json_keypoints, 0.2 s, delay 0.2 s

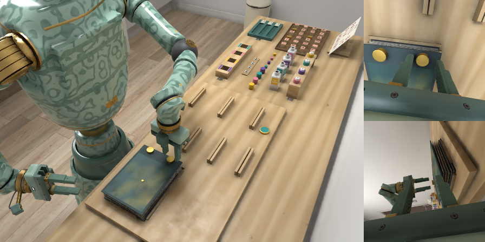R 277 -323 96, 90 43 -6, -3 -8 -100, 40. L 455 -77 90, 0 -1 -100, 99 -11 0, 39. Base. Camera 820 -576 813, -39 61 -69, 86 52 -3
{"right": {"points": [169.4, -374.4, 103.0, 278.3, -320.4, 126.0, 276.6, -324.9, 66.0]}, "left": {"points": [454.6, -76.4, 209.7, 484.0, -80.3, 89.8, 425.4, -73.9, 89.7]}, "base": [0.0, 0.0, 0.000]}

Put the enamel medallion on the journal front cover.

{"right": {"points": [169.6, -374.0, 103.1, 278.5, -320.0, 126.0, 276.8, -324.5, 66.0]}, "left": {"points": [498.2, 8.9, 209.7, 537.6, 12.0, 92.0, 476.9, -8.2, 88.6]}, "base": [0.0, 0.0, 0.001]}
